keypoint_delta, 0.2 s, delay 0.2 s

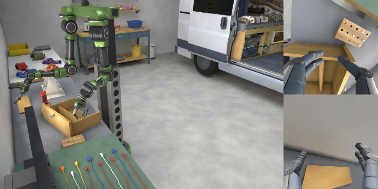R -1125 845 1780, -87 50 -2, -41 -68 60, 125, tips 0 -72 145, 12 70 146, -12 70 146. L -463 868 1449, -14 98 11, -68 -2 -73, 35, tips 0 27 145, 12 -26 146, -12 -26 146. Base. Camera 1045, 0 43 90, 100 1 0

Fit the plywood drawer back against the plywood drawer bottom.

R440520575508513523614603617t500500500i500500501m500500501 L500500500497500497503500503t500501500i500500500m500500500 B500500500
